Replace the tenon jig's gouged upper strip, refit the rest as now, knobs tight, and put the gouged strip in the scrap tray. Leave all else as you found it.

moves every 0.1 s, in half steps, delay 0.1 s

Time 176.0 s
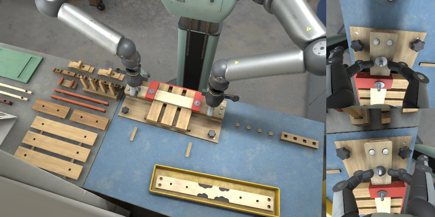C564 R465751398500600500529500596031t500475629i523590640m500523630r477590639e406642421 L548750373500600500471500404030t500525629i523410639m500477630r477411639e605636354

Rt500499500r500508493 Li500492494m500499501r500492494
Rr500506495
R501496501i500504497 Lr500496497
R501488501r500504497 L501488501i500499499r500497498
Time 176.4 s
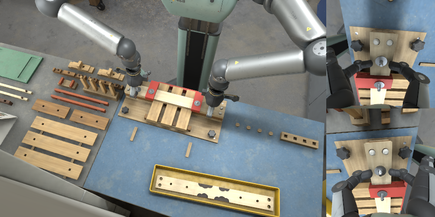C564 R465751398500600500529500596034t500473629i523596635m500525630r477600632e406642421 L548750373500600500471500404033t500527628i523398630m500475631r477401632e605636354

R501474501r500502498 L501472501r500497498
R499450499i500504497 L501448499
R495432490i500504496e495454512 L501432490e513450512
R483440471r500502498e498456511 L498440466
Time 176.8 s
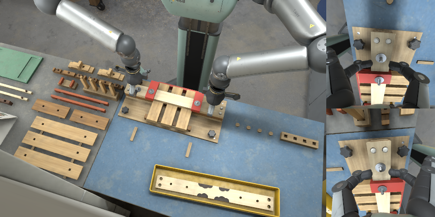C564 R465745398500600500529500596034t500473629i523599633m500525630r477601631e405639423 L548744373500600500471500404034t500527629i523399630m500475631r477397629e607632355

R475462453 L497462446i500498498
R475480453 L497482446
R481490461i500501499 L498490458
R490496481 L500496479
